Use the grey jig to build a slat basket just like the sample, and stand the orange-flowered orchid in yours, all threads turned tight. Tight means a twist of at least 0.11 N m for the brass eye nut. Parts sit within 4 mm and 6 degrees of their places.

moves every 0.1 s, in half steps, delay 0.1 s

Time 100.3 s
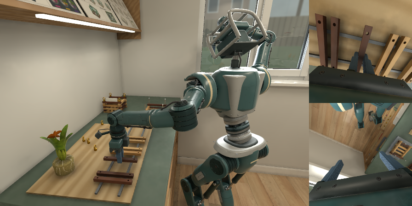C519 R613525557500600500411500454110e682497547 L460625417500600500513500599015e524555380

L525448578e484488506
L531466596500502498500e466494514
L533476602e458498518
L531476604500502500500e452498522
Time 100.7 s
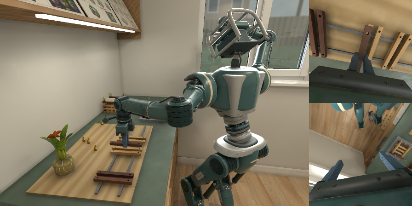C519 R613525557500600500411500454110e682497547 L466616436500600500514500599015e519554382

L533476602e444502530
L533476602500502500500e438504536
L531476604
L531476604502502500500
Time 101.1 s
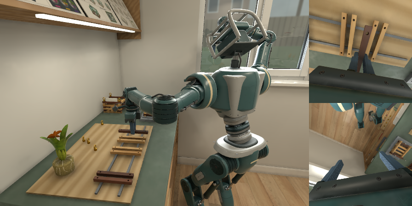C519 R613525557500600500411500454110e682498547 L473611457500600499515501599015e506554390

L533474604
L533476602
L533476602500502500500
L531476604
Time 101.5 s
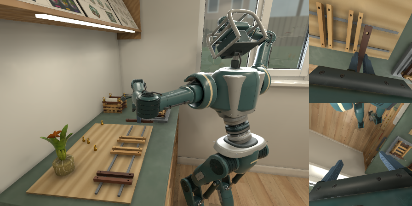C519 R613525557500600500411500454110e682498547 L480606479500600500516500599015e490555405

L531476604
L531478604
L533482604502502500500
L533486604e461502612
